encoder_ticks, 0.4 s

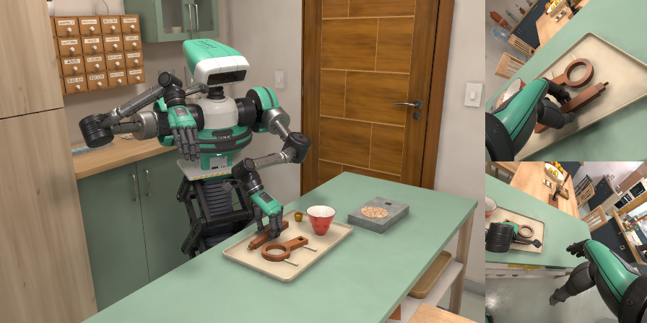R joints 104 68 -62 118 -100 95 -133, 464 -245 296, 0 0 -100, 100 0 0, 96, tips 15 -12 123, 21 106 124, 4 106 125, -13 107 122, -28 104 102. L joints 77 3 -77 72 30 -95 89, 583 -46 20, 0 0 -100, -90 -44 0, 18, tips 15 -30 125, 24 -63 126, 6 -63 126, -10 -40 66, -21 -39 60. Torso joints 240. Base. Camera 1690 -598 674, -87 37 -31, 40 91 -3
3230,2818,1344,3395,910,3127,540,96,15,-12,123,21,106,124,4,106,125,-13,107,122,-28,104,102,2923,2085,1173,2872,2387,968,3056,18,15,-30,125,24,-63,126,6,-63,126,-10,-40,66,-21,-39,60,240,0,0,2048

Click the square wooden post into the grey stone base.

3230,2818,1344,3395,910,3127,540,96,15,-12,123,21,106,124,4,106,125,-13,107,122,-28,104,102,2923,2085,1173,2872,2387,968,3056,0,17,-49,119,23,-55,124,6,-54,122,-10,-40,63,-21,-39,57,240,0,0,2048
